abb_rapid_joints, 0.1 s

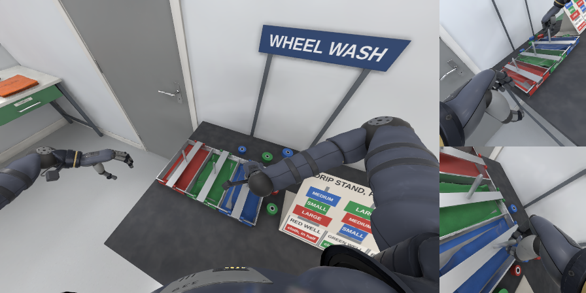R joints 80 42 -124 128 19 -84 108, 422 -181 117, 4 -17 -99, 100 -7 6, 0, tips 15 36 124, 16 56 125, 7 45 63, -10 43 56, -22 41 51. L joints 42 65 -55 75 130 -64 -69, 504 342 167, -10 -34 -93, -50 83 -25, 60, tips 15 -9 124, 21 -84 125, 4 -84 125, -13 -84 122, -27 -86 109. Torso joints 844. Base. Head -8 50. Camera 126 -11 711, 64 -9 -77, -14 -99 0
T_ROB_R: MoveAbsJ [79.9,41.6,-123.6,127.9,18.7,-84.3,108.2], vmax, fine, tool0;
T_ROB_R: g_MoveTo 0.0;
T_ROB_R: Set_thumb [15.0,35.7,124.0];
T_ROB_R: Set_index [16.0,56.3,125.4];
T_ROB_R: Set_middle [6.5,45.0,62.7];
T_ROB_R: Set_ring [-10.2,42.8,56.2];
T_ROB_R: Set_little [-21.8,41.4,51.1];
T_ROB_L: MoveAbsJ [42.3,64.7,-54.9,75.3,129.8,-64.1,-69.2], vmax, fine, tool0;
T_ROB_L: g_MoveTo 60.1;
T_ROB_L: Set_thumb [14.6,-9.0,124.0];
T_ROB_L: Set_index [21.3,-84.2,125.0];
T_ROB_L: Set_middle [4.3,-84.0,125.2];
T_ROB_L: Set_ring [-12.7,-84.5,121.7];
T_ROB_L: Set_little [-27.1,-86.4,108.7];
Set_torso [843.7];
Set_base [0.0,0.0,0.0];
Set_head [-7.9,50.0];

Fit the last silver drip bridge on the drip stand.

T_ROB_R: MoveAbsJ [79.9,41.6,-123.6,127.9,18.8,-84.3,108.2], vmax, fine, tool0;
T_ROB_R: g_MoveTo 2.2;
T_ROB_R: Set_thumb [15.1,33.5,124.1];
T_ROB_R: Set_index [16.0,58.5,125.5];
T_ROB_R: Set_middle [6.5,45.0,62.6];
T_ROB_R: Set_ring [-10.6,42.3,55.7];
T_ROB_R: Set_little [-21.4,41.4,51.1];
T_ROB_L: MoveAbsJ [42.4,64.7,-54.9,75.2,129.8,-64.2,-69.2], vmax, fine, tool0;
T_ROB_L: g_MoveTo 59.6;
T_ROB_L: Set_thumb [14.6,-9.1,124.0];
T_ROB_L: Set_index [21.3,-84.3,124.9];
T_ROB_L: Set_middle [4.4,-84.1,125.2];
T_ROB_L: Set_ring [-12.6,-83.8,121.7];
T_ROB_L: Set_little [-27.1,-85.6,109.3];
Set_base [0.2,0.0,0.0];
